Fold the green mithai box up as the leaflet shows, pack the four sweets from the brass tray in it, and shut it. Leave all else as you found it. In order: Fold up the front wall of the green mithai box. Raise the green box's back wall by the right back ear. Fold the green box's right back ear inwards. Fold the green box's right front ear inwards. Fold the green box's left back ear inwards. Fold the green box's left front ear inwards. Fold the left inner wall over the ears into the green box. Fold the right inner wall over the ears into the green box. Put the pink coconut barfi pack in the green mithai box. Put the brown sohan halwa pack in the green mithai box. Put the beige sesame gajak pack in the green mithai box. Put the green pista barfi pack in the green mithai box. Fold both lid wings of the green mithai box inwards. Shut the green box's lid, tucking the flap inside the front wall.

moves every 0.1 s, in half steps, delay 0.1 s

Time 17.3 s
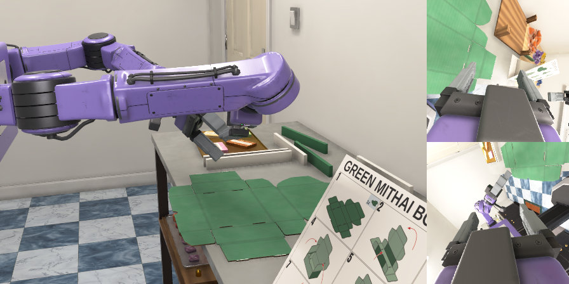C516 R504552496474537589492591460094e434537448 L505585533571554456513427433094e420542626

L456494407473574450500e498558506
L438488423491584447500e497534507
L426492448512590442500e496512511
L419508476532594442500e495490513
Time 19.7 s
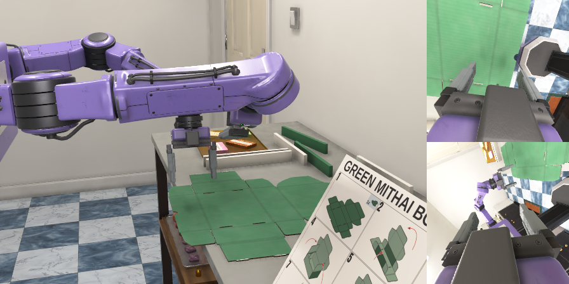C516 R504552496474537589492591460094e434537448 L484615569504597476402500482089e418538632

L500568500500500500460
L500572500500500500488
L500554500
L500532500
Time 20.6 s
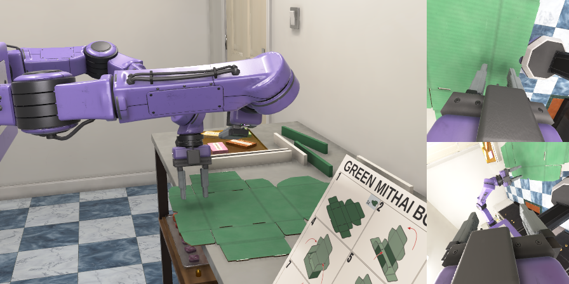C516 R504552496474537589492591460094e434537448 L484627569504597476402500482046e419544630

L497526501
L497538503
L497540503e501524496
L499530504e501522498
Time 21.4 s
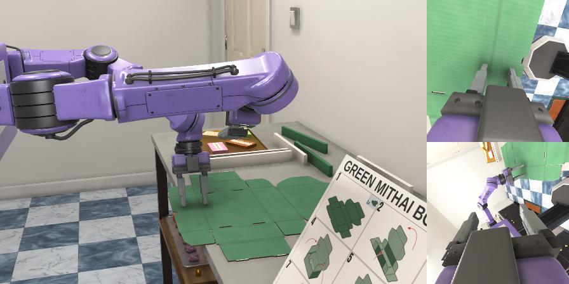C516 R504552496474537589492591460094e434537448 L482631570505597476402501482046e419546631

Le496496509
hold
hold
hold
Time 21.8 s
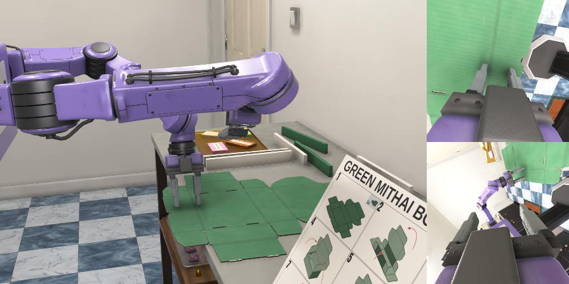C516 R504552496474537589492591460094e434537448 L479631569506597477402501482046e418544632

L494514500
L494512500
L494498500
L490482503502500501530
L471482518517498496500
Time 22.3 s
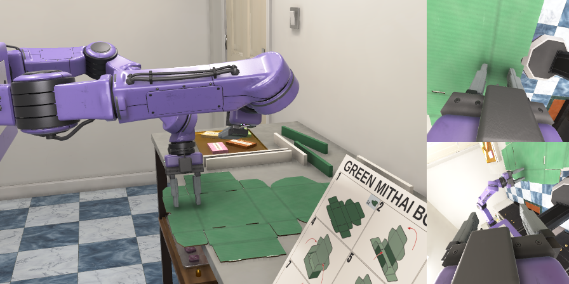C516 R504552496474537589492591460094e434537448 L478631569505597477402501482047e418544633

L451486536536496486533
L439502544545496473500e492414493
L442514543547494459500e495416476
L461524534539494440500e499430461
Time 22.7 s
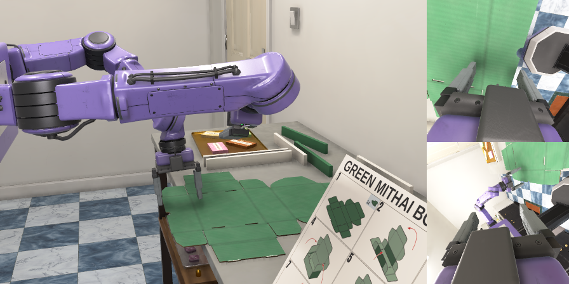C516 R504552496474537589492591460094e434537448 L472630574514599494403512481094e417532632

L481532520530496426494e506454448
L496532509522500414500e514492443
L504526501516502407482e521530442
L509516495513502404500e525564443
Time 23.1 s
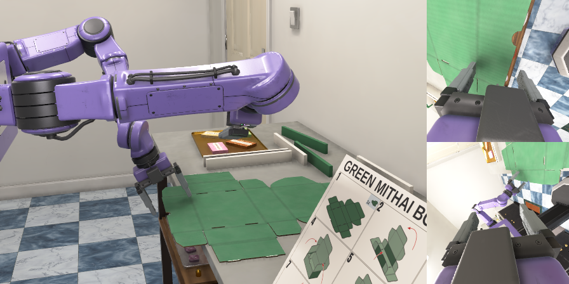C516 R504552496474537589492591460094e434537448 L468634578544589511413546484094e418527626

L512506492512504401460e525592439
L516494492513504399460e521612444
L520484493514504400460e511624451
L522474494514502400468e500640463
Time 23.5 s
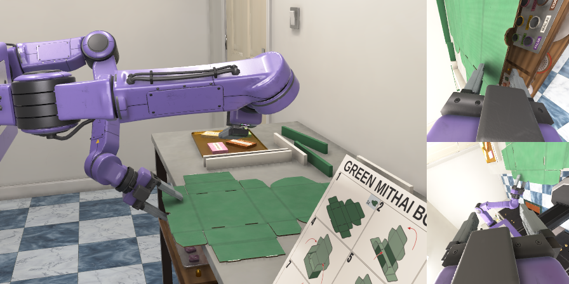C516 R504552496474537589492591460094e434537448 L470637579582555517446584491054e421538618

L519472497515502405500
L508482497513502430500
L503488499508502458478
hold
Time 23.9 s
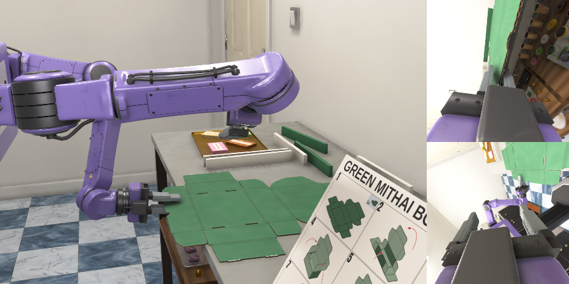C516 R504552496474537589492591460094e434537448 L473633578598505519495600499009e421560613

hold
hold
hold
hold
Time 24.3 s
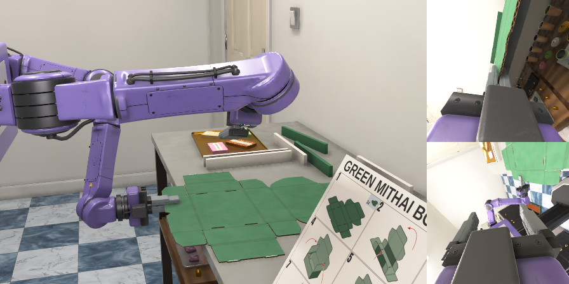C516 R504552496474537589492591460094e434537448 L473633578598500518500600500007e420561612

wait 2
L488470497
L474440496
L462414493
L456404491501500498500
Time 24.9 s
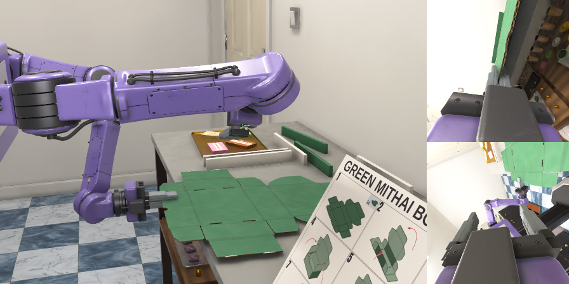C516 R504552496474537589492591460094e434537448 L470626577598501518499600500007e421557616

L456402491
L456404491
L457408494500502496500
L458414496496504494500
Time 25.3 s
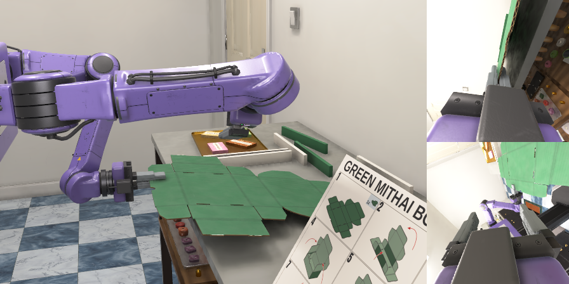C516 R504552496474536589492591460094e434537448 L463612576598501518499600500007e421550623

L460422497491506494500
L461430495490510494500
L464438492486512492500
L466446488484514491500
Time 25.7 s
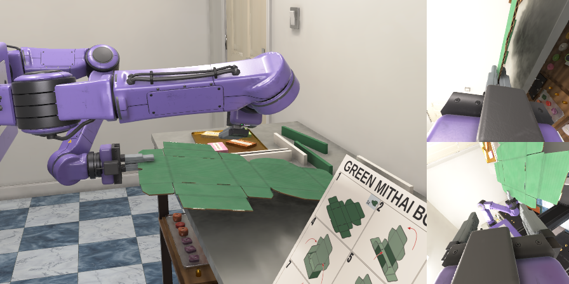C516 R504552496474537589492591460094e434537448 L457600575599500514501600495007e419545629

L468456487481514493500
L469464485481516493500
L472474484480518492500
R500504500500500500492 L473484482480518492500
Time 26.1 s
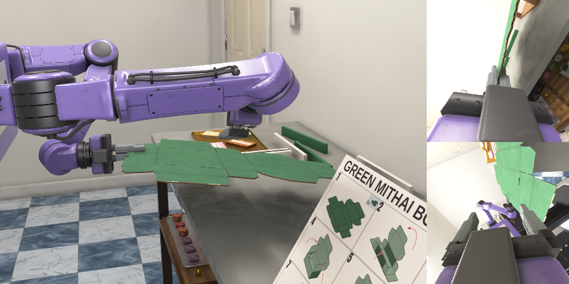C516 R504552496474537589492591460094e434537448 L452594573600497505504599485007e418542631

R498522499 L481494484478518491500
R498544499500500500492 L490502483478518491500
R498562499 L500510483476520490500
R500572500500500500492 L511514483475520492500
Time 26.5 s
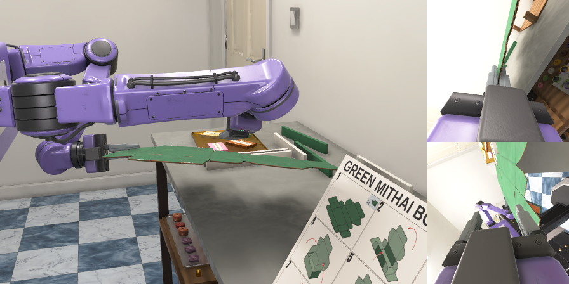C516 R504557496474536589492591460078e434539447 L450594570600493496506596473007e419542631

R500576500 L518518481473520491500
R498572499 L520518482475518492500
R497552501 L515514489481512494500
L507508492
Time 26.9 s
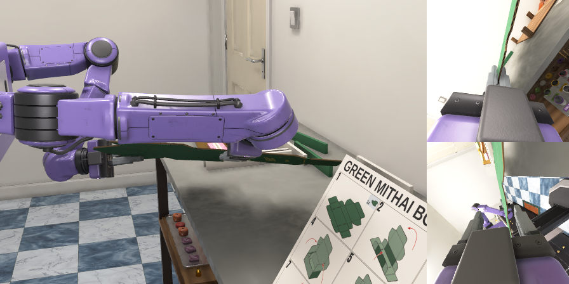C516 R504568496474536590492591460070e434543447 L453597568598487487506591460007e420542627

hold
R500504500 L500500500498502499500
hold
hold
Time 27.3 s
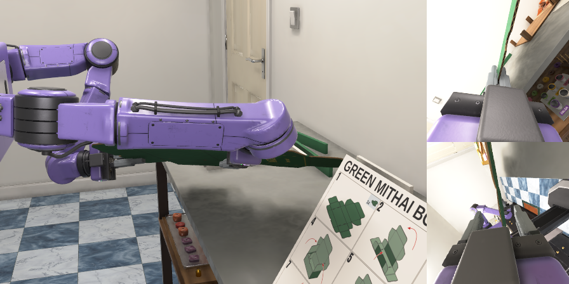C516 R504570496474536590492591460070e434543447 L453597567598487486506591458007e420542627

R500500500
R499500504500500500489 L500500500499500497500
R495506517
R494514532500500500486
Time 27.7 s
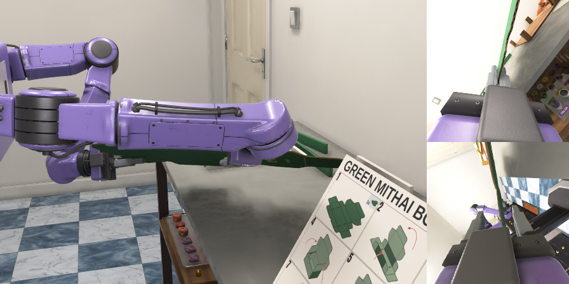C516 R504570496474536590492591460059e434543447 L453597567598487485506591458007e420542627

R490522546
R490526552499500502488
R489526554
R490524552
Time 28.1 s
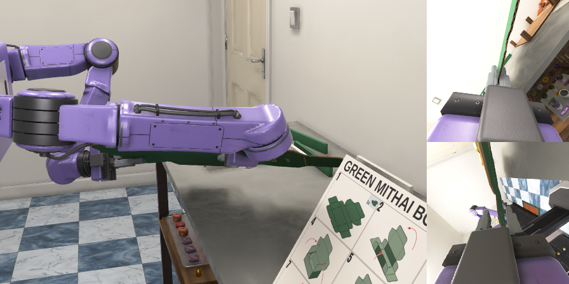C516 R502574504474536589491591460036e433544446 L453597567598487485506590458007e420542627

R491518537
hold
hold
L498498499
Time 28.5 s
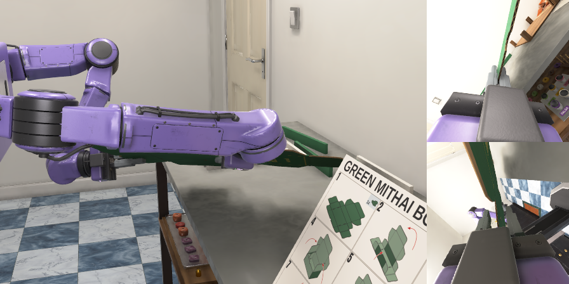C516 R501576508474537589491591460036e433544446 L453597567598487485506590458007e420542627

hold
R499500502502500501464
hold
hold
hold
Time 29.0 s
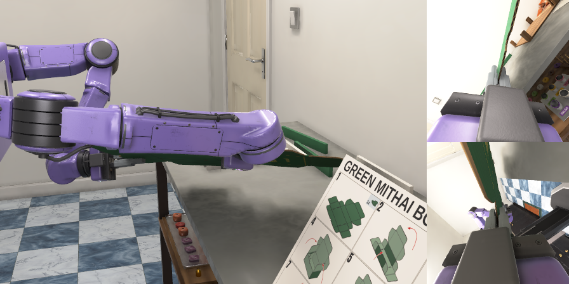C516 R501576509474536590491591461006e433544446 L453597567598487485506591458007e420542627

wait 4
R500496500498498495500
R499494502497494490500
R499490504495492481500
R500488506493488474500
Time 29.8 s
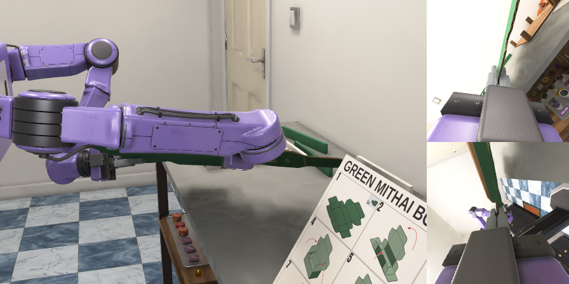C516 R501576509474537589492591460006e433544446 L453597567598487486506591458007e420542627

R499484508493484463500e499490497
R496480509490478455500
R493474512488474444500
R490472513487470436500
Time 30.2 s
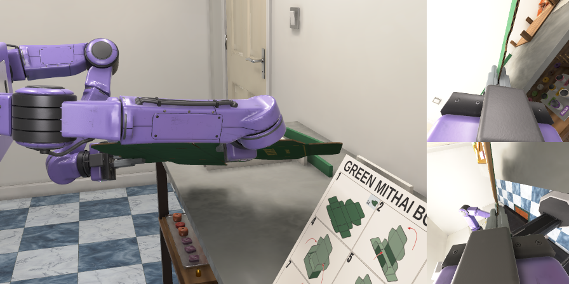C516 R501573510474545585514589457006e433541446 L453597567598487485506591458007e420542627

R485472516485466429500
R480472518484464422500
R475472518480460416500
R468474520480458412500e464484460
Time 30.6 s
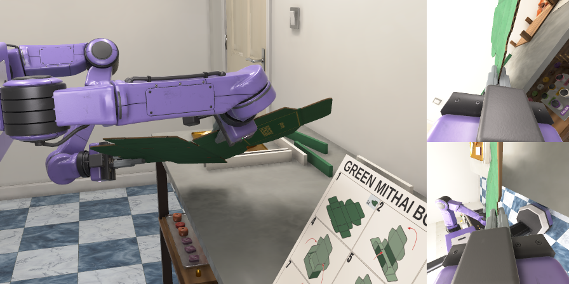C516 R499568512481560578552573456006e429537441 L453598567598486485506591459007e420542627

R462476519479456407500e460490456
R458482520478454405500e453502451
R454486518478454405500e446504448
R453492515478454405500
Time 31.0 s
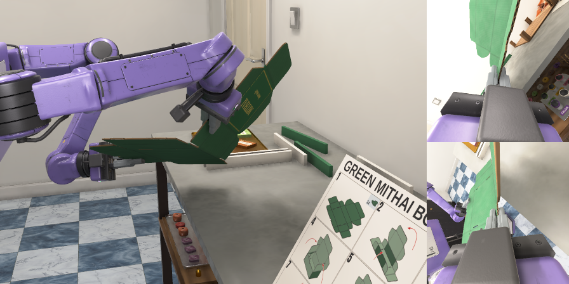C516 R495565514496572569585539464006e424536436 L453598567598487485506591458007e420542627

R452498513480454406500
R451504510481454408500
R454508507481456413500
R457512504482460417500
